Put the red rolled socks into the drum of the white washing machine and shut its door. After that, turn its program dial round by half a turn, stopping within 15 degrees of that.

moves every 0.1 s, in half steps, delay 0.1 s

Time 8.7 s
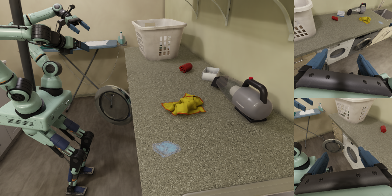C528 R411556494531549582595485473094e318528444 L389545592575558468457506410094e283536577

hold
R500494500 L500496500e505492491
R500482500e501480507 L500482500e511474475
R503464500e501460510 L502464499e519452463
R504446499e502446512 L503446500e523438459
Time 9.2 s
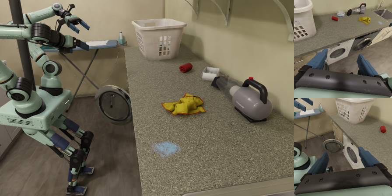C528 R411553494531549582595485473094e318525445 L389542592575558468457506410094e285533573

R506434500e502442512 L506436500e528434461
R503440500500500500500e501444510 L503440500e524440467
R500444500e501446507 L502444499e521444472
R500450500e500446506 L500452500499500498500e518448475
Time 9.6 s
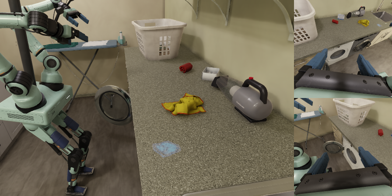C528 R412543494531549582595485473094e319517446 L390532592575558468457506410094e289524568

R502452499e501446504 L503452500e519450473
R503456500e500448506 L501456502e522452471
R498466501e498452507 L500464500501500502500e526456468
R496482501e496466508 L497480500e524468469
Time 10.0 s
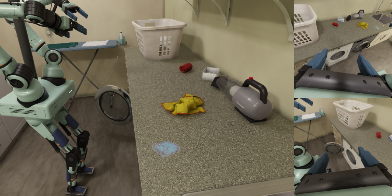C528 R412534494531549582595485473094e319508447 L390523592576557468457506410094e292515564

R494496500 L497494500e516482479
hold
L492500499
L493498501500500500500
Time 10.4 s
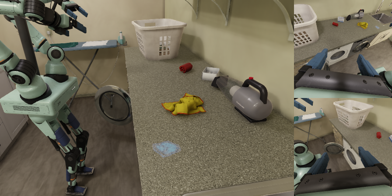C528 R411533494531549582595485473094e318503448 L389522592575558468457506410094e295511559

hold
hold
L517506496500498500500
L532516491499494498500
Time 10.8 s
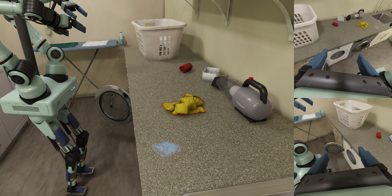C528 R411533494531549582595485473094e318503448 L389522592575558468457506410094e295511559

L560530484497490497500
L586542478499486496500
L606550474498484494500
L615554472498482494500
